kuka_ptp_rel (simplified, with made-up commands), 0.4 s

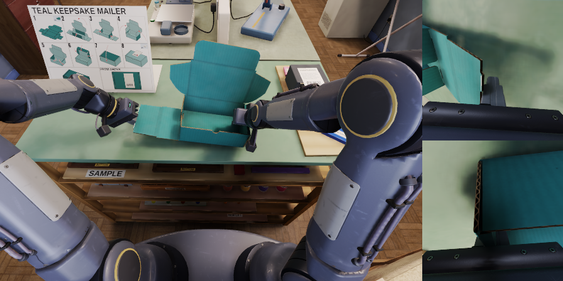R joints -42 31 -36 116 11 3 3, 525 -109 25, 60 15 -79, 1 98 19, 9. L joints 8 26 -9 97 22 51 -28, 500 233 30, 20 -50 -84, 1 86 -51, 0. Torso joints 453. Base. Head 0 54. Camera 45 0 577, 58 0 -81, 0 -100 0

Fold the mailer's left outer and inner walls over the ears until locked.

R: PTP_REL {A1 -15.18, A2 9.05, A3 -14.69, A4 -1.86, A5 0.81, A6 4.16, A7 3.14}
R: GRIP(0.0)
L: PTP_REL {A1 -1.29, A2 -0.19, A3 0.26, A4 0.74, A5 -0.20, A6 -0.94, A7 1.40}
